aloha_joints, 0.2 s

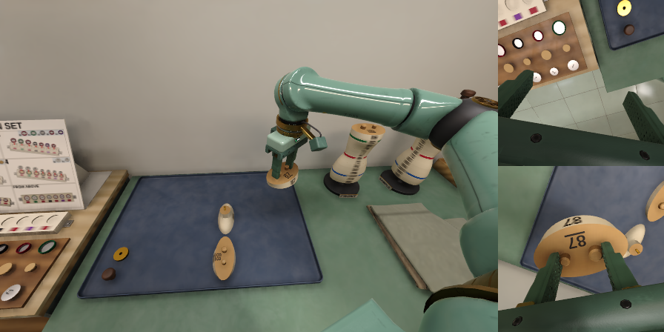R joints 97 57 -85 111 131 -115 72, 452 -266 236, 0 2 -100, -35 94 2, 49. L joints 107 57 -86 83 142 -131 23, 518 387 316, 0 0 -100, -78 -62 1, 110. Torso joints 337. Base. Camera 144 -33 580, 69 -29 -67, -39 -92 0
[1.876, 0.990, -1.495, 1.443, 2.478, -2.284, 0.396, 1.00, 1.689, 0.986, -1.475, 1.933, 2.280, -2.011, 1.256, 0.44, 0.337, 0.000, 0.000, 0.000]

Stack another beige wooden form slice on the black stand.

[1.876, 0.990, -1.495, 1.443, 2.478, -2.284, 0.397, 1.00, 1.764, 1.098, -1.483, 1.855, 2.369, -2.098, 1.252, 0.35, 0.336, 0.000, 0.000, -0.001]
